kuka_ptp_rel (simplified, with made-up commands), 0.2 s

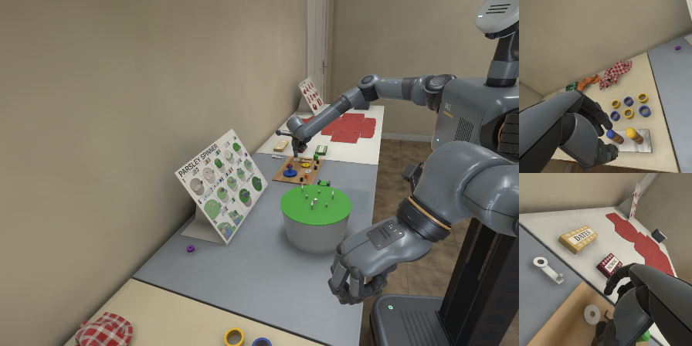R joints 65 69 -93 77 65 -81 132, 589 -525 42, 0 0 -100, -19 -98 0, 26, tips 17 17 108, 27 75 109, 6 44 75, -13 40 67. L joints 97 126 -101 100 -80 52 -173, 475 519 289, -1 -1 -100, -97 -25 1, 23, tips 16 -27 124, 25 -67 125, 6 -67 125, -13 -40 66. Torso joints 691. Base. Camera 565 835 662, 15 -87 -47, -99 -13 -7

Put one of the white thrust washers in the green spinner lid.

R: PTP_REL {A1 -0.01, A2 -0.25, A3 -0.01, A4 -0.45, A5 -0.06, A6 0.02, A7 0.03}
R: GRIP(25.7)
L: PTP_REL {A1 -0.01, A2 -0.12, A3 0.05, A4 -0.01, A5 -0.09, A6 0.05, A7 0.15}
